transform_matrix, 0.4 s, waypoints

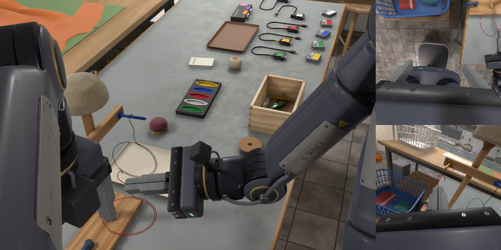R 454 -255 215, 92 32 -21, 38 -85 37, 0. L 375 -49 348, 0 0 -100, 0 -100 0, 110. Camera 125 118 721, 39 -68 -61, -88 -47 -5
right matrix: 0.060 0.382 0.922 0.454 0.422 -0.847 0.324 -0.255 0.904 0.370 -0.212 0.215; gripper: 0.000
left matrix: 1.000 0.000 -0.002 0.375 0.000 -1.000 0.002 -0.049 -0.002 -0.002 -1.000 0.348; gripper: 0.110

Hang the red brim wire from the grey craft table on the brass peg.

right matrix: 0.031 0.186 0.982 0.460 0.216 -0.960 0.175 -0.247 0.976 0.207 -0.070 0.229
left matrix: 1.000 0.000 -0.001 0.375 0.000 -1.000 0.001 -0.049 -0.001 -0.001 -1.000 0.348
